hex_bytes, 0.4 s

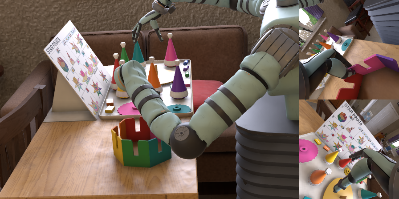R -39 504 1817, 0 100 0, -100 0 6, 81, tips 13 -10 103, 18 89 104, 3 90 105. L -40 643 1409, -1 100 0, -35 0 -94, 0, tips 11 -31 104, 14 -42 105, 4 -41 105. Base. Camera 716, -3 38 92, 100 7 0

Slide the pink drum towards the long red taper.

80080080080080080000080080080080080080080080080095871D7FD80780CA60FFE7FD82F8167FC7D18117F27F680C800800800
